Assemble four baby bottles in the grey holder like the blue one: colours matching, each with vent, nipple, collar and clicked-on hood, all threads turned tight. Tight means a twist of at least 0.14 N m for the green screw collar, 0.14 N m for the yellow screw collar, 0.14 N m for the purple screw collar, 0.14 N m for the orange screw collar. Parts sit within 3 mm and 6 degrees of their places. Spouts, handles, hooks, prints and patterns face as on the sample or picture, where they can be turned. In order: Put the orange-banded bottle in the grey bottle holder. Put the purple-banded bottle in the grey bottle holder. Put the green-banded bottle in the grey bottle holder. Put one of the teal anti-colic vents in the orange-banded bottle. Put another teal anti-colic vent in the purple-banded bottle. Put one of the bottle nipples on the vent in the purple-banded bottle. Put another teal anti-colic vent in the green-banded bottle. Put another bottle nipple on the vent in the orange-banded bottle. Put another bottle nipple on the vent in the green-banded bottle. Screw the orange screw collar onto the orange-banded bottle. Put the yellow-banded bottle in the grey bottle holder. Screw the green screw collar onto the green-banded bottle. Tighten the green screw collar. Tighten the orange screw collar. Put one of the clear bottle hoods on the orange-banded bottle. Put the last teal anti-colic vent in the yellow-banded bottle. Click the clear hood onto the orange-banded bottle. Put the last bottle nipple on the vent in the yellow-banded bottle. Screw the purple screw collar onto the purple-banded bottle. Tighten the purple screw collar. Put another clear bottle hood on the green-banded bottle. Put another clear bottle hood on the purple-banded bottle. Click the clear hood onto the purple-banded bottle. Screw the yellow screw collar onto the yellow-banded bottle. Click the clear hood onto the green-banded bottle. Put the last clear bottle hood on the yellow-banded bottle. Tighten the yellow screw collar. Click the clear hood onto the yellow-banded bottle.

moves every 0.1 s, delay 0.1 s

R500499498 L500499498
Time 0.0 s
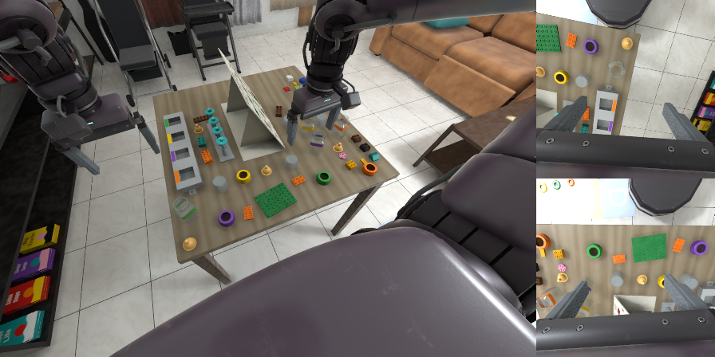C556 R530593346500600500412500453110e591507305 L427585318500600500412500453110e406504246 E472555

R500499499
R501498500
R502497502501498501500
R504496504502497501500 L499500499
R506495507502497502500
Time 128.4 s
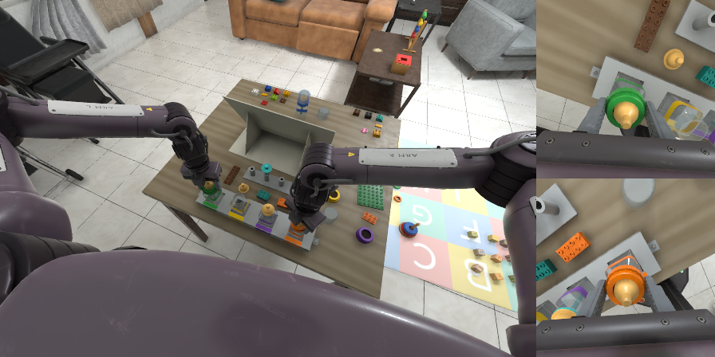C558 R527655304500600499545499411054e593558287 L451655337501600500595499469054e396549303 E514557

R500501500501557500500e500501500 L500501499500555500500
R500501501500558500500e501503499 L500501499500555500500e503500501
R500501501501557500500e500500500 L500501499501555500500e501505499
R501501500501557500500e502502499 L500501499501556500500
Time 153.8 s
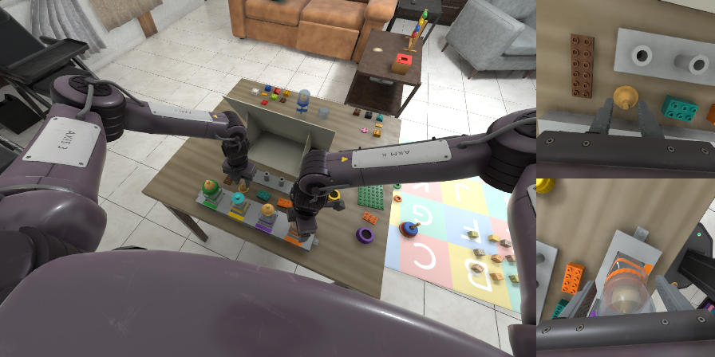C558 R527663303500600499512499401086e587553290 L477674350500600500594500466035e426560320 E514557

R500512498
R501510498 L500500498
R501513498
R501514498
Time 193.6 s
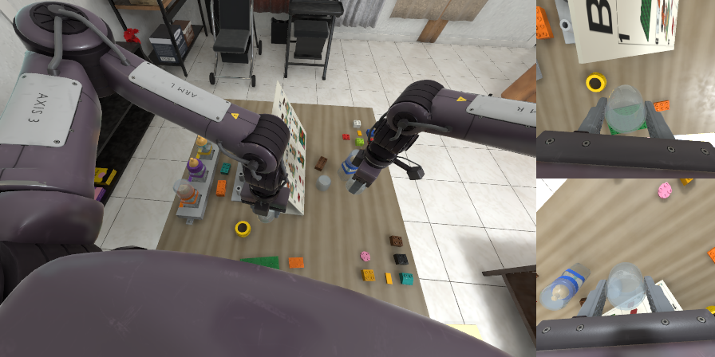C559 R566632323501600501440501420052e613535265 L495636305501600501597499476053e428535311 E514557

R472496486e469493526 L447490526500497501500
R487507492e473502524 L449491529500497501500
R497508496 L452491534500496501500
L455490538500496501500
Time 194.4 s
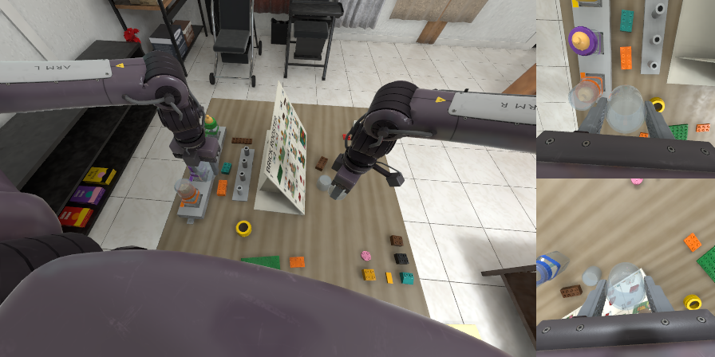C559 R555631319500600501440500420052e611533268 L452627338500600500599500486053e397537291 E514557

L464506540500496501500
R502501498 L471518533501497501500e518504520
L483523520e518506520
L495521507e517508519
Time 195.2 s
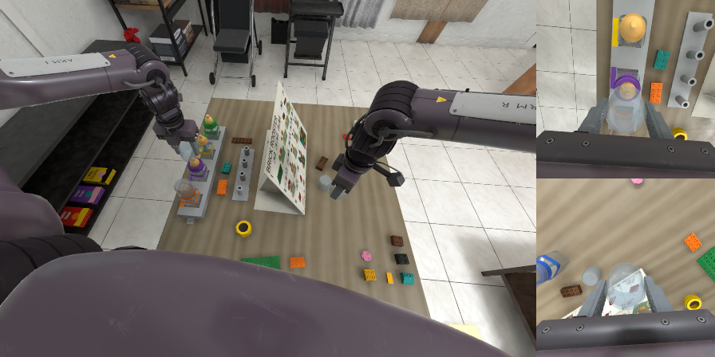C559 R555631318500600501440500420052e611533268 L436635356500600501600500491053e399538293 E514557

hold
hold
hold
hold
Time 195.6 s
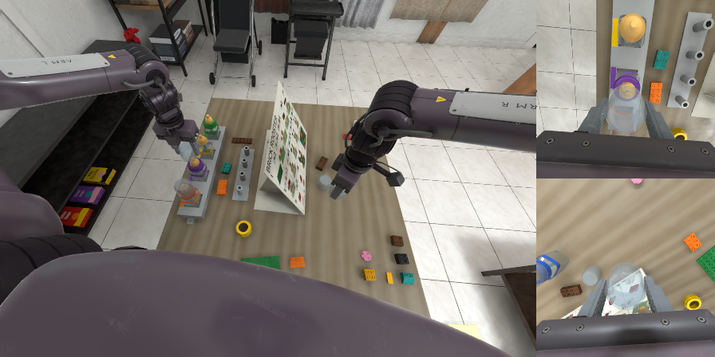C559 R555630318500600501440500420052e611533268 L436636356500600501600500491053e399538293 E514557

hold
hold
hold
hold
L501506497499500500496
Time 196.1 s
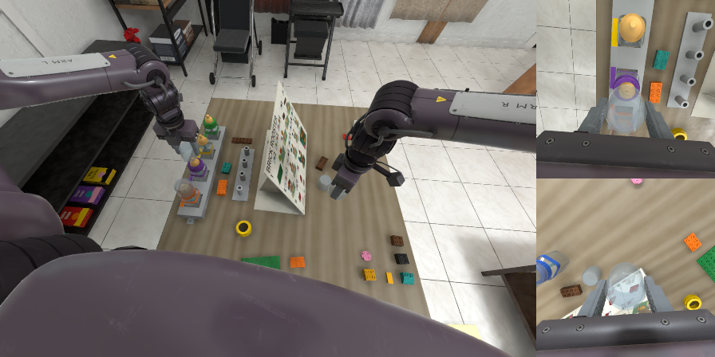C559 R555631319500600501440500420052e611533268 L436636356500600501600500491053e399538293 E514557

L502512498499500500509
L502519498
L501523497
L501519497e513517515
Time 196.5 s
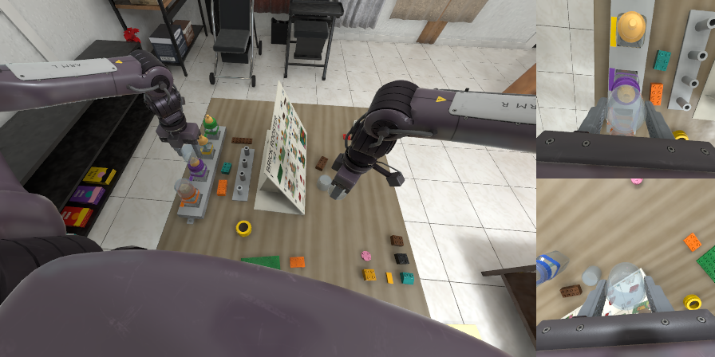C559 R555630319500600501440500420052e611533268 L437642356500600500600500491052e401541296 E514557

L501512497
L500510495
L500508496500500500509
L500506497
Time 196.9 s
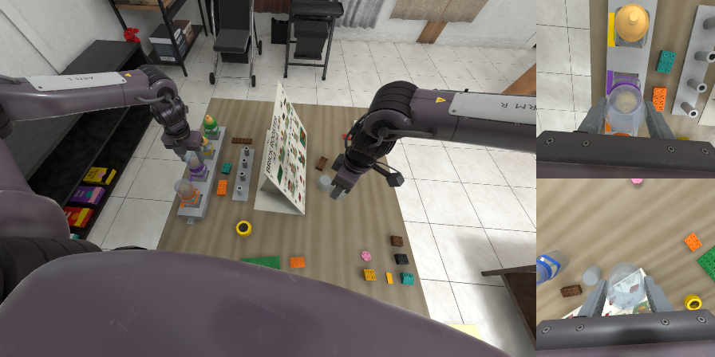C559 R555631318500600501440500420052e611533268 L437648356500600500600500491054e401544296 E514557

L501505497500499500509
hold
hold
hold
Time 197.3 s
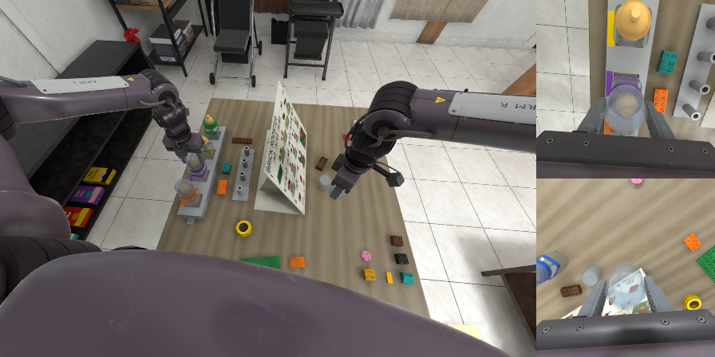C559 R555631319500600501440500420052e611533268 L437650357500600500600500491055e401545296 E514557

L501500497500500500509
L501500496500500500531
hold
hold
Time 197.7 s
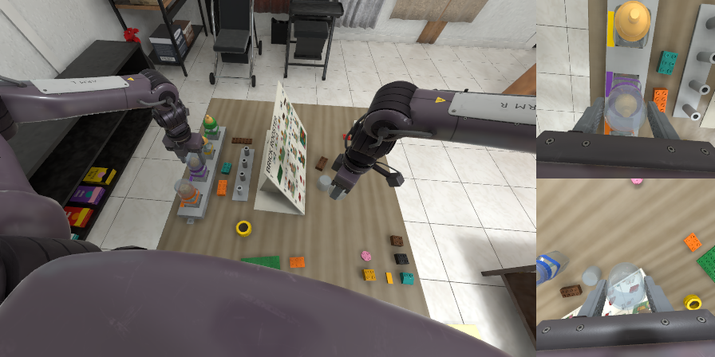C559 R555631318500600501440500420052e611533268 L437650356500600500600500491076e401545296 E514557

L500500497
R502501496 L500501497
R501501489 L501506497
R500501478 L501512496499500501500
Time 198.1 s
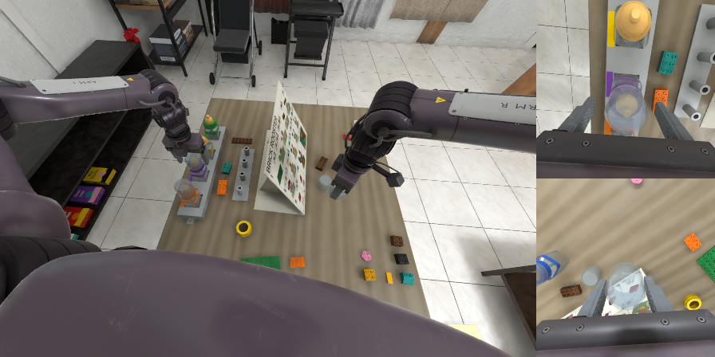C559 R555631318500600501440500420052e612533267 L437650356500600501600500491086e401545296 E514557

R499501463 L500521496
R499501453 L501528496
R499501459 L500526496
R499501472e489499511 L500520496
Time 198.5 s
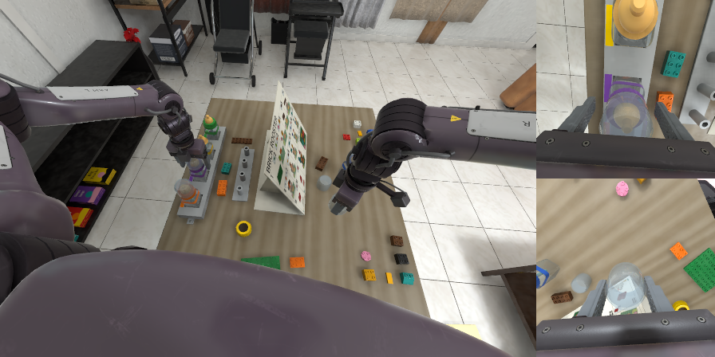C559 R553631302500600501440501420052e617534262 L437660356500600500600500491086e404549299 E514557

R500501486 L500514497
L500511497
L500512497
R502502500499500500500 L499515496
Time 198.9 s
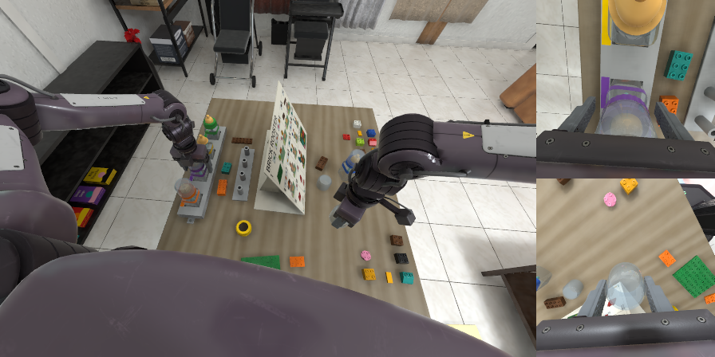C559 R553631298500600501440501420052e617533263 L437663358500600501600500491086e405550302 E514557

hold
L499515496
hold
R502501501
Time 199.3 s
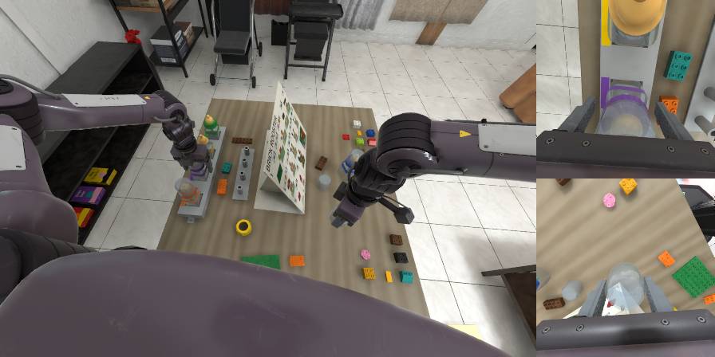C559 R553631299500600500440500420052e617534264 L437663359500600501600500491086e404551302 E514557

L499513496
L499505496
L499492496
L500469497
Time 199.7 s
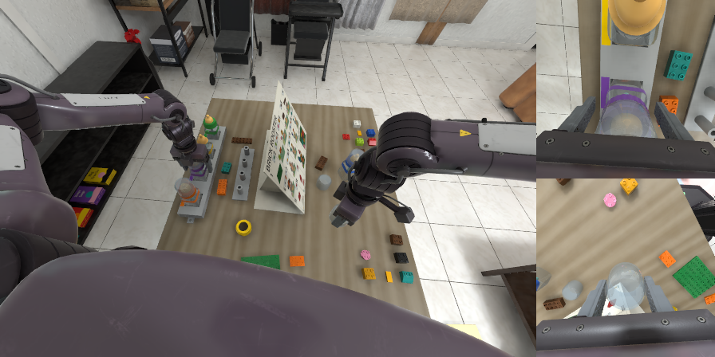C559 R553631298500600500440500420052e617533262 L436662357500600500600500491086e404550300 E514557

L502445496500500500488e500482499
L503435492e501479499
L506438489e502483500
L516456479e504488502
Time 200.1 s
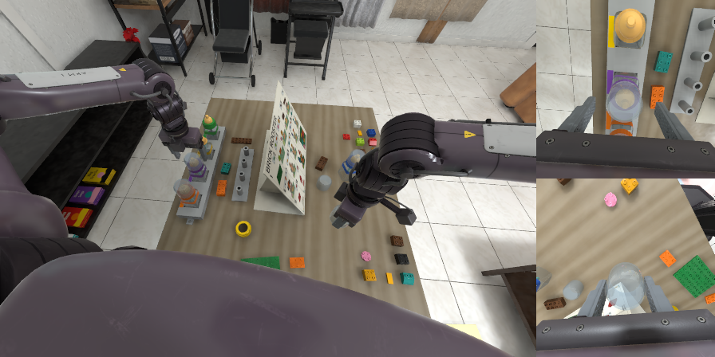C559 R553631297500600500440500420052e617533261 L437637355500600501600500491086e398541293 E514557

L527477467
L536497457
L541512453
L543520451
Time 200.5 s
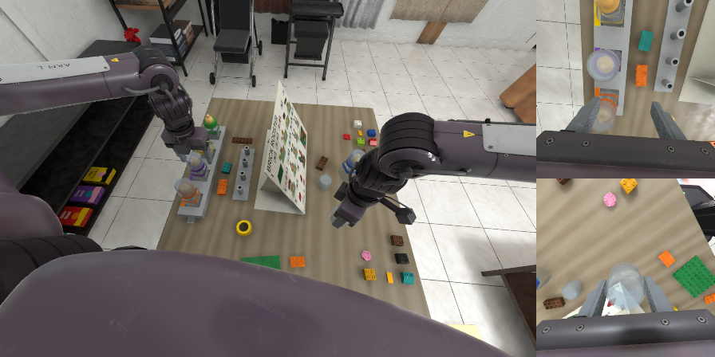C559 R553630298500600500440500420052e618533261 L452633339500600500600500491074e398540293 E514557

L542521451
L542521451e519507519
L541522451e522507521
L539527454
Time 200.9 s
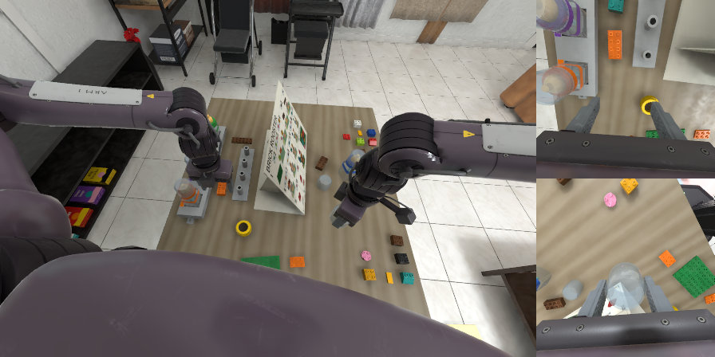C559 R553631298500600500440500420052e617533262 L469643319500600500600500491074e406542301 E514557

L536535459
L528545468
L519550477
L510542487
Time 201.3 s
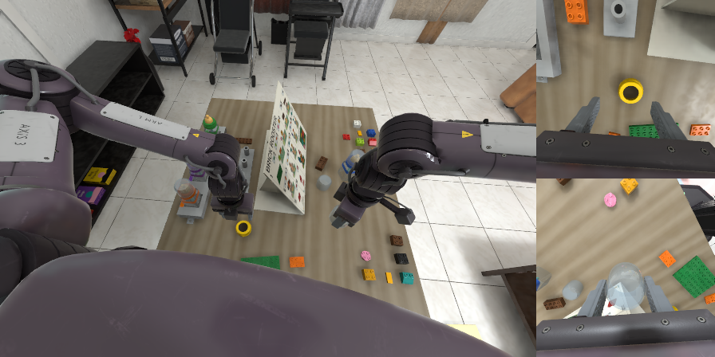C559 R553631298500600500440500420052e617533262 L480662305500600500600500491074e420554310 E514557

L503528494e503514500
L500514497
hold
hold
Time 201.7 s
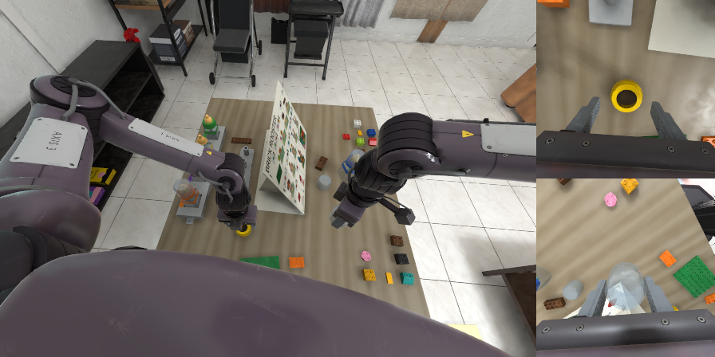C559 R552630297500600500440500420052e616533261 L481669304500600500600500491074e422557311 E514557

hold
hold
hold
L503500498
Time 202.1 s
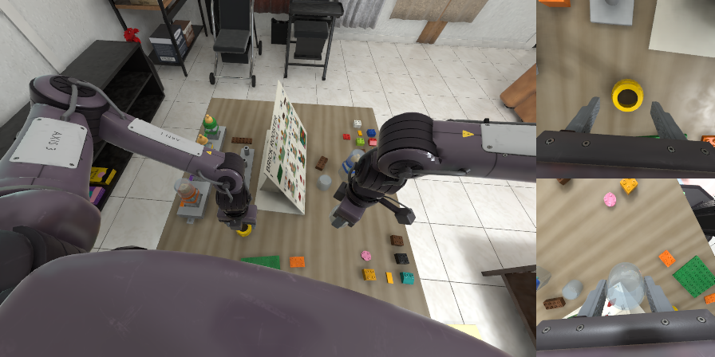C559 R553630298500600500440500420052e617533262 L481669304500600500600500491074e423557311 E514557

R502501498 L503500498
hold
hold
hold
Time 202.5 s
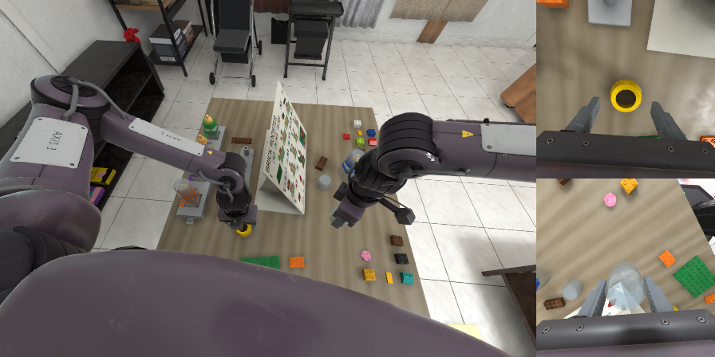C559 R552630298500600500440500420052e616533261 L481669304500600500600500491074e423557311 E514557

L502506498
L502512498
L502518498
L502521498
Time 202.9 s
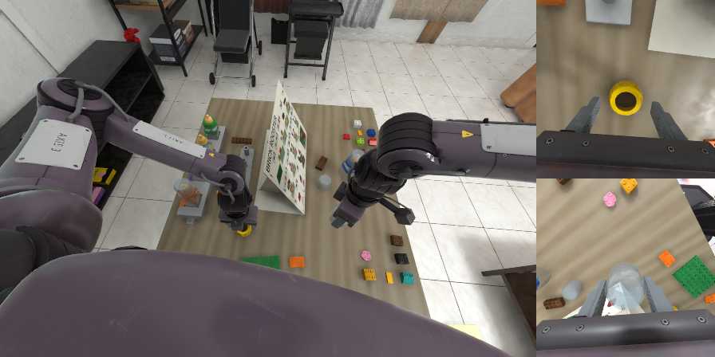C559 R552630298500600500440500420052e617533262 L482673304500600500600500491074e424560311 E514557

L502518499
L502512498
L501506497
hold
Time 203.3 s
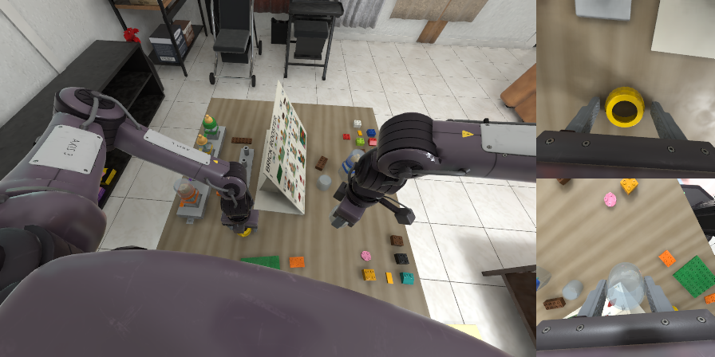C559 R552630298500600500440500420052e617533261 L482679304500600500600500491074e425563311 E514557

L501501498
L501501498500500500475
hold
L501500498
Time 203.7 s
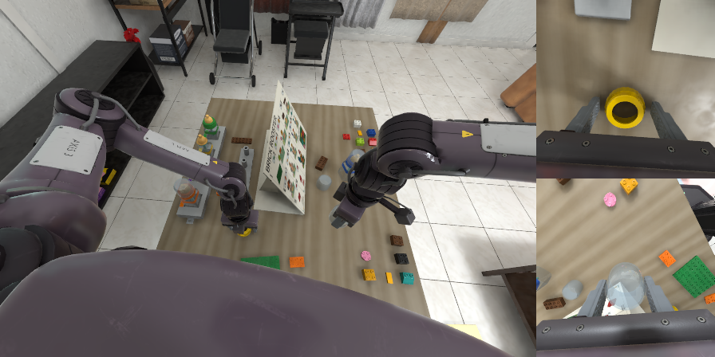C559 R552630298500600500440500420052e617533262 L482679304500600500600500491074e425563311 E514557

hold
hold
hold
hold
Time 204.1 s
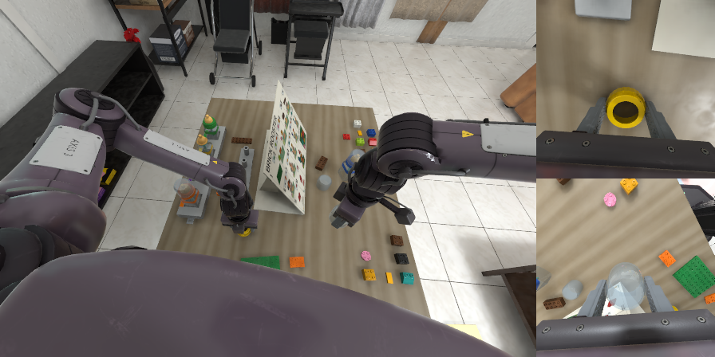C559 R552630298500600500440500420052e617533262 L482679304500600500600500491055e425563311 E514557

hold
L501501498500500501493
L501501498500500501504
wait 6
L501490498500499500500
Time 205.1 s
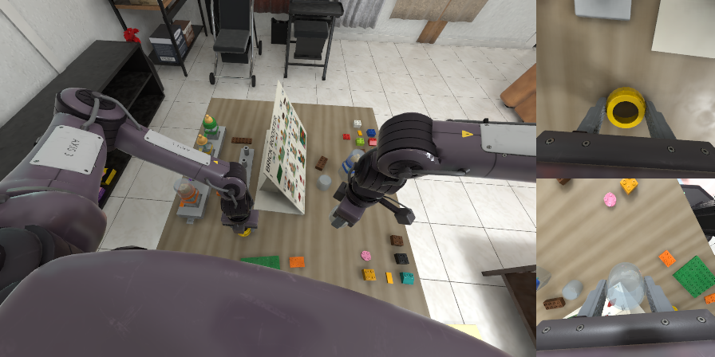C559 R552630298500600500440500420052e617533262 L482679304500600500600500491055e426563311 E514557

L500478498500498500500
L493462496500497500500
L484449494500496501500e468469487
L475445493500495501500e458467479
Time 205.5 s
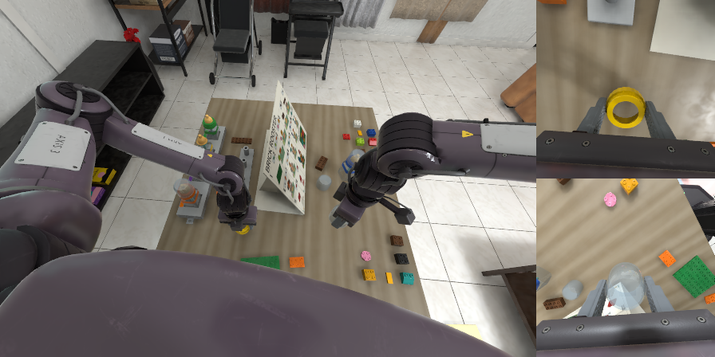C559 R552631297500600500440500420052e616533261 L479666304501600500600499494055e417554308 E514557

Re485502517 L471450492500495501500e454474470
L476463492499496501500e461485471
L484477494499498501500e474493478
L494489496e485496487
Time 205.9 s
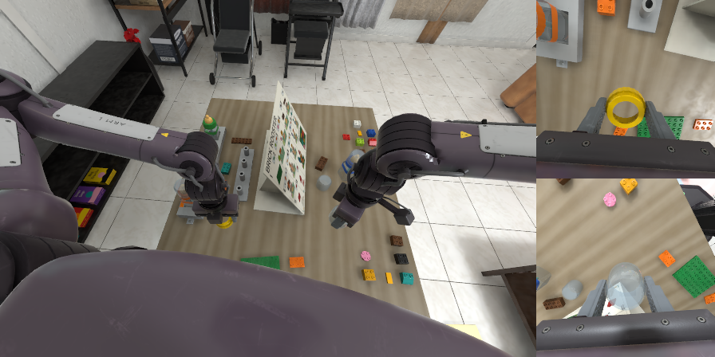C559 R553630298500600500440500420052e617533262 L468647302501600500600499501055e403546299 E514557

hold
hold
hold
hold
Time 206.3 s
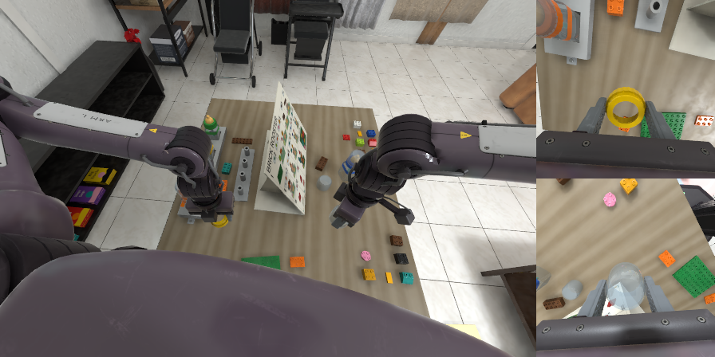C559 R553631298500600500440500420052e617534262 L467646302500600500600500500055e403546299 E514557

B498503498
B493508495
B488513492
B483518489
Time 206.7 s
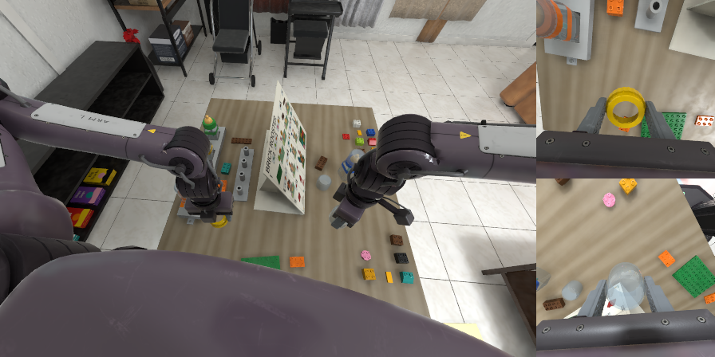C559 R552632297499600500440500420052e614534260 L466646301500600499600500501055e399546296 E514557

B477524486
B472529483
B468533480
B461536477
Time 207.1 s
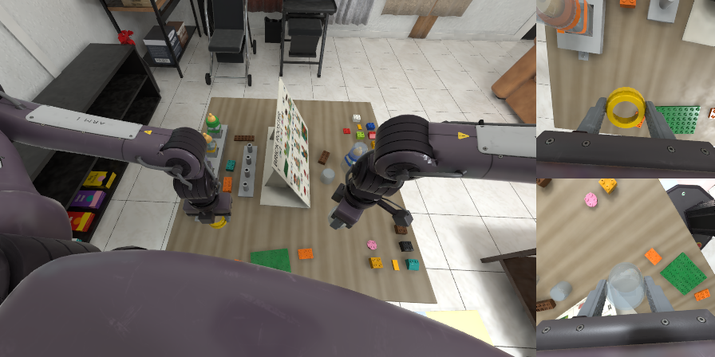C559 R552631298500600501440501420052e616534261 L467646302501600500600499501055e402546299 E514557

B457538476
L520500503500500502500 B458543473
L516500504 B459546472
B459549472
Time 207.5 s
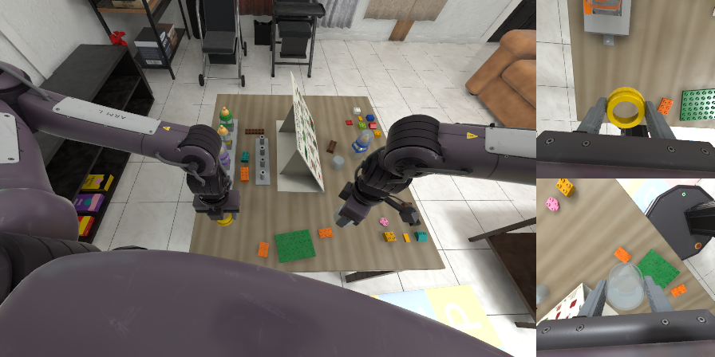C558 R559632302499600501439500420052e622536263 L473646306500600501600500501055e412546309 E514557

L494503507 B457552471
B454555470
B452555472
B453553472
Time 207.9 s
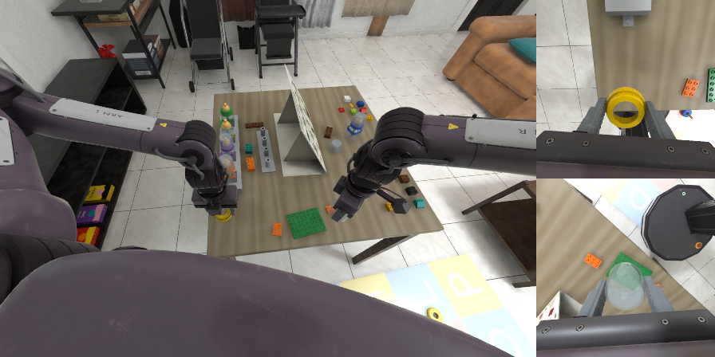C558 R554632308499600500440500420052e611535272 L468647312500600500600500501055e401547309 E514557

L497497494 B455551469
B455549470
B456547472
B458545474
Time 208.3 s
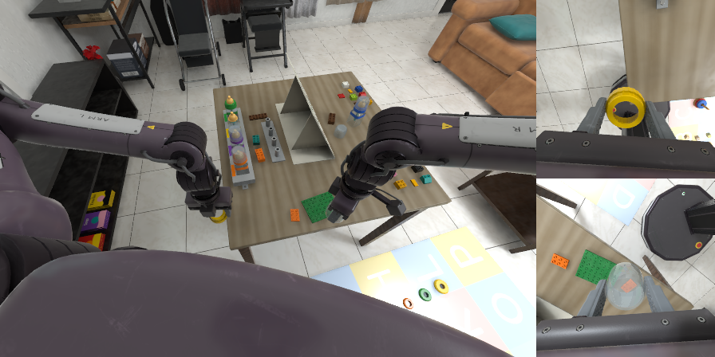C558 R549631304500600500440500420052e607534271 L463646308500600500600500501055e394547303 E514557

B462542475
B465539476
B469535479
B472530482
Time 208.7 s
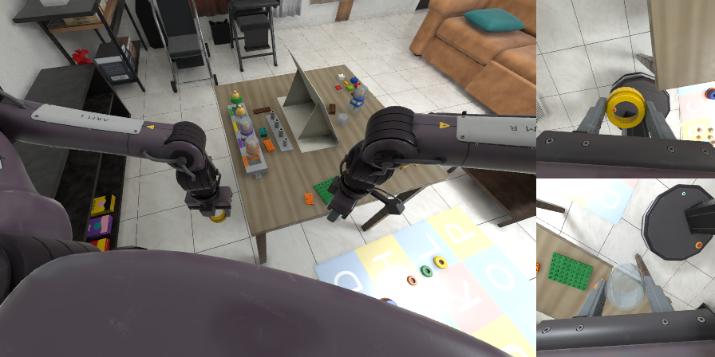C558 R550632305500600500440500420052e609534271 L464647309500600500600500501055e396546303 E514557

L500498497 B476525485
B480520488
B485516491
B490510494
